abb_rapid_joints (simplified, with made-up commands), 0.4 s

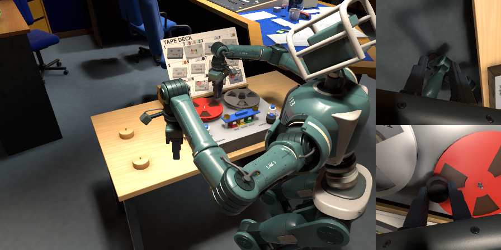R joints 92 30 -79 86 -89 103 -123, 505 -137 154, -1 0 -100, 1 100 0, 28. L joints 153 77 -127 109 -70 109 62, 350 399 253, 1 0 -100, 52 -85 0, 32. Torso joints 268. Base. Camera -65 929 838, 46 -66 -59, -83 -56 -2
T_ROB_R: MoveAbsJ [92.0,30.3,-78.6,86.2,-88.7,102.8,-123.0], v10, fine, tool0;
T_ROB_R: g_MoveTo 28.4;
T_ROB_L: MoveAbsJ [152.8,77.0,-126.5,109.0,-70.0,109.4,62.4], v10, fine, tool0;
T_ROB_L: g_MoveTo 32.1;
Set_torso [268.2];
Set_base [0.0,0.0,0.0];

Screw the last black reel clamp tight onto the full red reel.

T_ROB_R: MoveAbsJ [92.9,17.7,-79.8,73.2,-90.6,101.7,-151.4], v200, fine, tool0;
T_ROB_R: g_MoveTo 0.0;
T_ROB_L: MoveAbsJ [152.8,77.0,-126.5,109.0,-69.9,109.4,62.5], v10, fine, tool0;
Set_base [0.1,0.1,0.0];
